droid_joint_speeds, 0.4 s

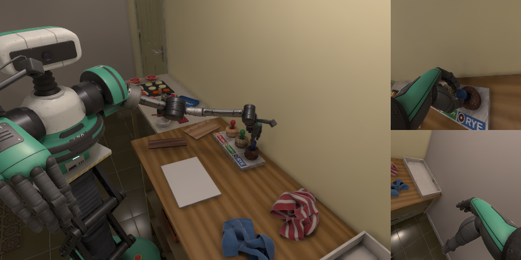R joints -5 132 36 100 117 -71 33, 447 -262 537, 0 0 -100, 100 0 0, 96, tips 15 -12 123, 21 106 124, 4 106 125, -13 107 122, -28 104 102. L joints 47 45 -18 54 7 -89 75, 514 626 136, -1 1 -100, 3 -100 -1, 29, tips 15 -24 125, 24 -68 125, 7 -69 126, -10 -41 61, -22 -40 55. Torso joints 372. Base. Camera 785 -367 841, -44 71 -55, 85 53 0

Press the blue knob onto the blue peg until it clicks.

[0.00, 0.00, 0.00, 0.00, 0.00, 0.00, 0.00, 0.00, 0.000, 0.000, 0.000, 0.000, 0.000, 0.000, 0.000, 0.000, 0.000, 0.000, 0.000, 0.000, 0.000, 0.000, 0.000, 0.00, 0.00, 0.00, 0.00, 0.00, 0.00, 0.00, 0.86, 0.000, -0.019, 0.000, 0.000, 0.027, 0.000, 0.000, 0.025, 0.000, 0.000, 0.003, 0.011, 0.001, 0.002, 0.008, 0.000, 0.000, 0.000, 0.000]
